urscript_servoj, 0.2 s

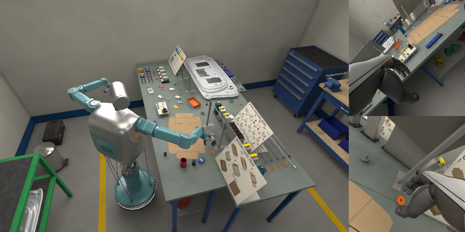R joints 27 90 -52 91 46 -52 88, 380 -649 88, -1 0 -100, 47 -88 0, 45, tips 15 17 125, 24 76 125, 6 77 125. L joints 92 85 -86 115 106 -57 -27, 411 335 247, 1 -1 -100, -62 78 -1, 56, tips 15 -12 124, 24 -82 125, 7 -83 125. Torso joints 382. Base. Camera -728 -860 1466, 65 33 -69, 45 -89 0
servoj([0.4798, 1.5631, -0.9004, 1.5896, 0.8046, -0.9113, 1.5299]) # right
rq_move(135) # right
set_thumb([0.015, 0.017, 0.125]) # right
set_index([0.024, 0.076, 0.125]) # right
set_middle([0.006, 0.077, 0.125]) # right
servoj([1.6102, 1.4874, -1.5043, 1.9991, 1.8564, -1.0007, -0.4640]) # left
rq_move(107) # left
set_thumb([0.015, -0.012, 0.124]) # left
set_index([0.024, -0.082, 0.125]) # left
set_middle([0.007, -0.083, 0.125]) # left
set_torso([0.382])
set_base([0.000, 0.000, 0.0000])

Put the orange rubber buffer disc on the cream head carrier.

servoj([0.5061, 1.4481, -0.8748, 1.4042, 0.7884, -1.0087, 1.5886]) # right
set_thumb([0.016, 0.017, 0.125]) # right
set_thumb([0.015, -0.011, 0.124]) # left
